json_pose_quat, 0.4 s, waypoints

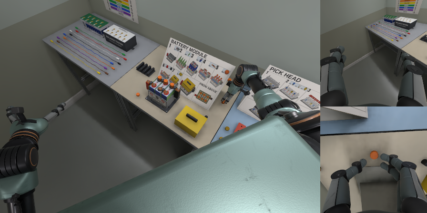R 423 -610 57, 3 2 -100, -50 87 0, 31, tips 0 -25 145, 12 24 146, -12 23 146. L 530 281 349, 93 4 -37, -5 -97 -25, 126, tips 0 75 145, 12 -74 147, -12 -74 147. Base. Camera 115 -28 801, 47 -20 -86, -39 -92 0
{"right": {"position": [0.423, -0.610, 0.057], "rotation": [0.016, -0.259, 0.966, 0.006], "gripper": 0.031, "thumb": [0.000, -0.025, 0.145], "index": [0.012, 0.024, 0.146], "middle": [-0.012, 0.023, 0.146]}, "left": {"position": [0.530, 0.281, 0.349], "rotation": [0.091, -0.822, 0.094, -0.555], "gripper": 0.126, "thumb": [0.000, 0.075, 0.145], "index": [0.012, -0.074, 0.147], "middle": [-0.012, -0.074, 0.147]}, "base": [0.000, 0.000, 0.000]}

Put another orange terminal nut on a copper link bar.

{"right": {"position": [0.422, -0.613, 0.030], "gripper": 0.027, "thumb": [0.000, -0.021, 0.145], "index": [0.012, 0.021, 0.146], "middle": [-0.012, 0.019, 0.146]}, "left": {"position": [0.530, 0.282, 0.349]}, "base": [0.000, 0.001, 0.000]}
